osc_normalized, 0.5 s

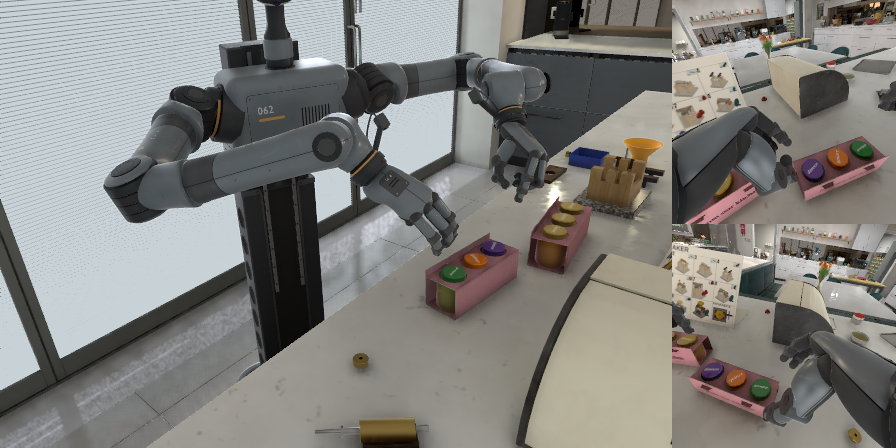R 549 77 173, -13 44 -89, 96 29 0, 69, tips 17 4 124, 27 90 125, 6 90 125, -16 90 121. L 492 302 171, 15 -45 -88, -95 -30 -1, 11, tips 21 -35 109, 26 -74 129, 6 -50 100, -13 -39 84. Base. Camera 1218 -373 587, -82 34 -45, 41 91 -5

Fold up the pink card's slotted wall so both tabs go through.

[0.000, 0.000, 0.000, 0.000, 0.000, 0.000, -0.45, 0.000, 0.000, 0.000, 0.000, 0.000, 0.000, 0.000, 0.000, 0.000, 0.000, 0.000, 0.000, 0.000, 0.000, 0.000, 0.000, 0.000, 0.000, -0.99, -0.010, 0.147, 0.007, 0.011, -0.083, -0.017, 0.000, -0.217, 0.056, -0.030, -0.327, 0.109, 0.000, 0.000, 0.000]
